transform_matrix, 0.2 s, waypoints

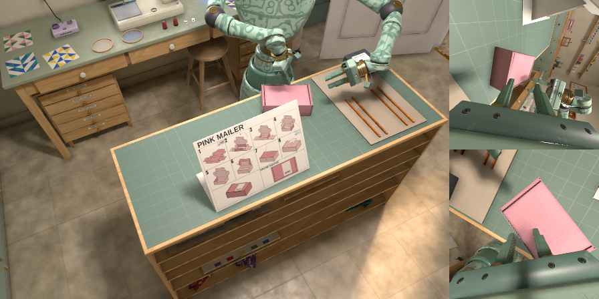R 450 154 128, 0 38 -93, 98 -17 -7, 36. L 462 324 153, 29 -84 -46, 13 -44 89, 40. Base. Camera 1644 225 1220, -56 -18 -81, -26 96 -4
right matrix: 0.185 0.983 0.001 0.450 0.909 -0.172 0.379 0.154 0.373 -0.070 -0.925 0.128; gripper: 0.036
left matrix: 0.947 0.134 0.291 0.462 0.319 -0.437 -0.841 0.324 0.014 0.890 -0.457 0.153; gripper: 0.040
base: 0.000 0.000 0.000

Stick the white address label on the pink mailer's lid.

right matrix: 0.427 0.903 0.039 0.461 0.858 -0.419 0.299 0.143 0.286 -0.094 -0.954 0.136; gripper: 0.029
left matrix: 0.948 0.137 0.288 0.463 0.319 -0.400 -0.859 0.324 -0.003 0.906 -0.423 0.154
